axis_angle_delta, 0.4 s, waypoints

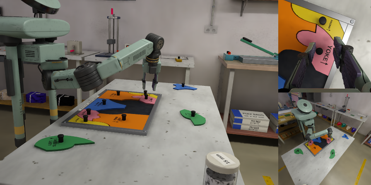R 685 154 81, -14 30 -94, 90 43 0, 39. Base. Camera 999 -1068 387, -28 92 -26, 95 30 4

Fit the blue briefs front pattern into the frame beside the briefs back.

position: 3.9 11.5 0.8; rotation: 0.06 0.03 -1.00 24.3
base: 0.0 0.0 0.0
